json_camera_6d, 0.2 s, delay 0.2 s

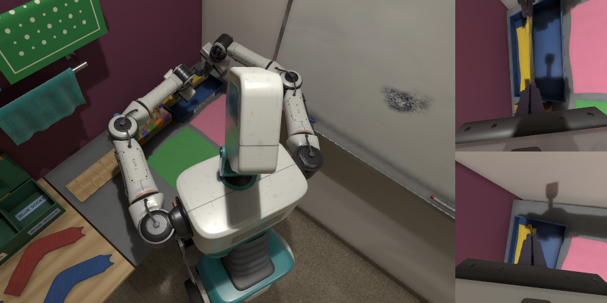R -103 -369 1357, -34 18 92, 70 71 12, 2. L -227 -243 1268, -27 10 96, 73 67 13, 2. Base. Camera 1799, 8 -53 -85
{"right": {"position": [-0.103, -0.369, 1.357], "rotation": [0.631, -0.685, 0.364, 0.698, 0.706, 0.119], "gripper": 0.002}, "left": {"position": [-0.227, -0.243, 1.268], "rotation": [0.627, -0.738, 0.249, 0.732, 0.668, 0.134], "gripper": 0.002}, "base": [0.000, 0.000, 0.000]}

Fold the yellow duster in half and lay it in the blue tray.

{"right": {"position": [-0.122, -0.394, 1.352], "rotation": [0.629, -0.692, 0.354, 0.657, 0.717, 0.235], "gripper": 0.000}, "left": {"position": [-0.248, -0.267, 1.262], "rotation": [0.624, -0.744, 0.237, 0.699, 0.668, 0.255], "gripper": 0.000}, "base": [0.000, 0.000, 0.000]}
